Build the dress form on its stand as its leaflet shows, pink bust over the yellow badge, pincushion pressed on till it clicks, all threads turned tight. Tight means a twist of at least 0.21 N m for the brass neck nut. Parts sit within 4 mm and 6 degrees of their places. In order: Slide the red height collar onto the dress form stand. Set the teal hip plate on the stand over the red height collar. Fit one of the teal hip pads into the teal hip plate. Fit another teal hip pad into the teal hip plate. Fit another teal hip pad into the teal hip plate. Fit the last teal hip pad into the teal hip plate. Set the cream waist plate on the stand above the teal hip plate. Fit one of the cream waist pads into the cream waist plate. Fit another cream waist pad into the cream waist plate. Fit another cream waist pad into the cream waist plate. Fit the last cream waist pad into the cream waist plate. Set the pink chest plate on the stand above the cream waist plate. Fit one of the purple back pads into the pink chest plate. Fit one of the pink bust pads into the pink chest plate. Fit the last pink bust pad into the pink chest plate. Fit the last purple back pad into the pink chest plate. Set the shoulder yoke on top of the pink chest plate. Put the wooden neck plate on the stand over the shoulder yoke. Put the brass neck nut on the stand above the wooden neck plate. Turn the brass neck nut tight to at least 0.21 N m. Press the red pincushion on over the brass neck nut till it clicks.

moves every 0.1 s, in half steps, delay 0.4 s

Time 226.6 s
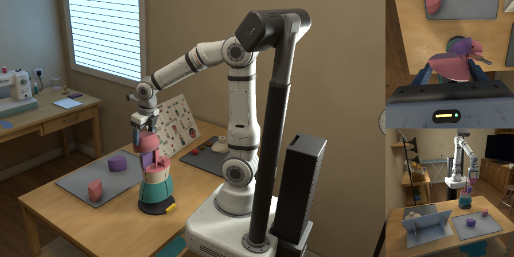C524 R459652552489598517555492583078e538548508

R507514506
hold
hold
hold
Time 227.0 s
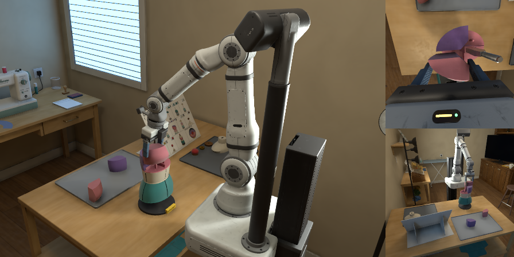C524 R465665556489598516555493583078e533548511

R498506508
R497516514500498498500
R497524512
R499528504
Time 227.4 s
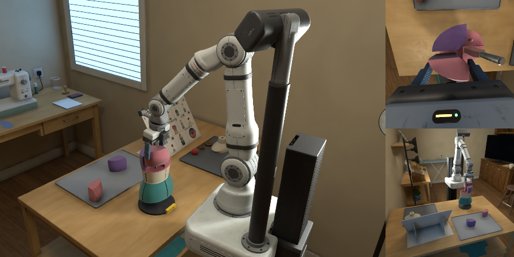C524 R465666556489598517555492583078e533548512

R502528499
R502524500
R500516500
R500506500
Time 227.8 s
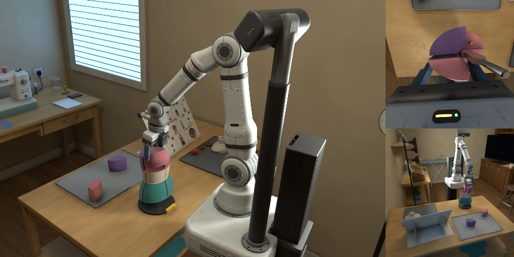C524 R465670558489598517555492583078e530549514

hold
hold
hold
R500500500500500500510
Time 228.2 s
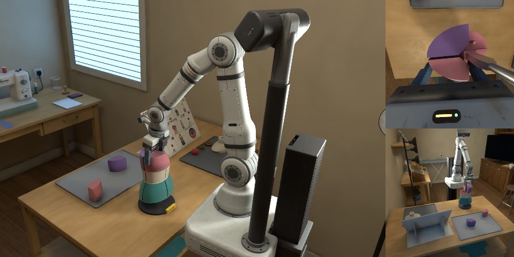C524 R465674558489598517555492583078e527550516

hold
hold
hold
hold
hold
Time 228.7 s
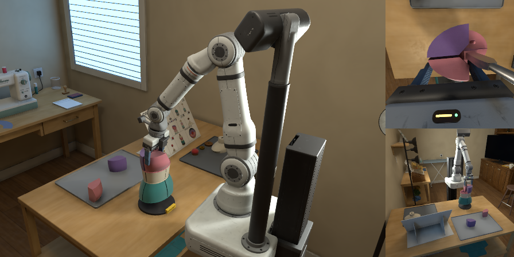C524 R465674558489598517555492583082e527550516

R500496500
R502478499
R504456493
R501434480
R493424470498502500500
R467432476496512499500
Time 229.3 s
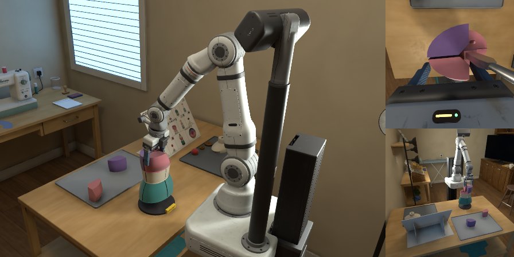C524 R465673558489598517555492583088e527550516

R438452491492524498500
R405478520488540497500
R383500544484550496500
R375518557483558494500
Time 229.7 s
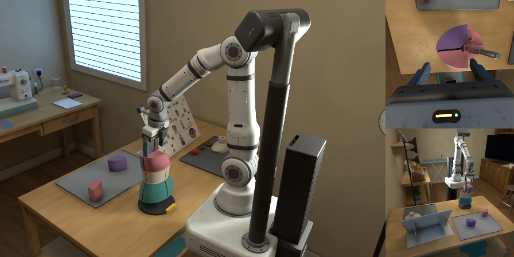C524 R463659554490598516557492582088e536548509

R375528559483560494500
R379540558485560492500
R382552554485560492500
R387566553486560490500
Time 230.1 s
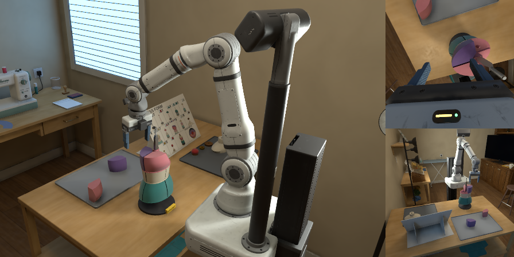C524 R445656559496599510577497564088e523550516

R391578550486560490500
R403590545486562489500
R412598541487562487500
R424608533485560484500
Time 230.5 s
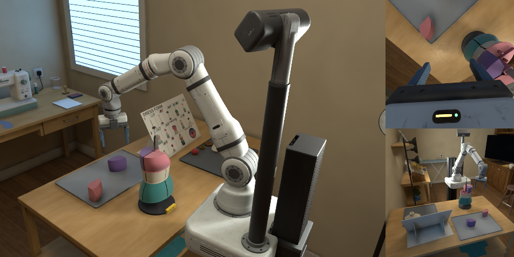C524 R421665570504600499596496526088e496564530

R436614528487556485500
R455618518489546487500
R472612512492534490500
R488590505497520495500
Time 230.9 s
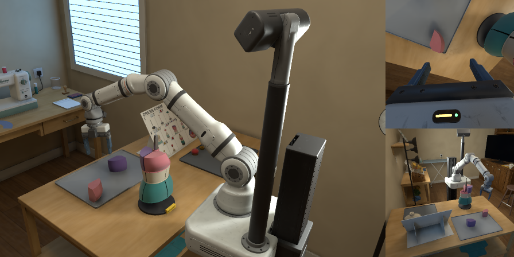C524 R401683579511598486598487484088e473589544

R496562501500508498500
R499528498
hold
R500500502
